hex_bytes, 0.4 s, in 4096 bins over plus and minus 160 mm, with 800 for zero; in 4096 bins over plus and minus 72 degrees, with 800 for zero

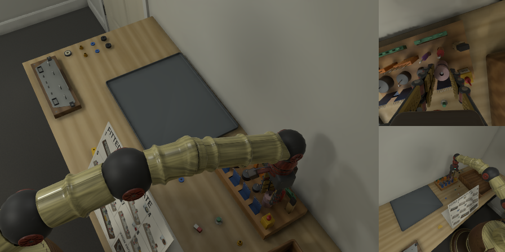R 243 1087 519, 0 100 0, 26 0 -96, 32. Base. Camera 1196, -1 81 58, 100 1 0

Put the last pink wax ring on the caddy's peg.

8037FD84A7FD7FB800D60800800800
